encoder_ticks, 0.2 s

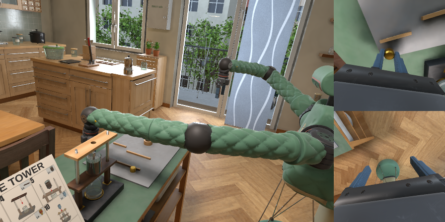R joints 115 49 -94 115 -69 97 -113, 658 -186 260, 0 0 -100, 0 -100 0, 110. L joints 100 44 -112 43 106 -84 66, 991 647 42, 0 0 -100, -93 37 0, 27. Torso joints 452. Base. Camera 245 1307 660, 45 -82 -35, -86 -51 10
3359,2606,981,3354,1263,3149,757,110,3183,2543,773,2542,3253,1094,2803,27,452,0,0,2048

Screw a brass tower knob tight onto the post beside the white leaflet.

3359,2606,981,3355,1263,3149,758,110,3226,2555,748,2550,3265,1065,2896,15,452,0,0,2048
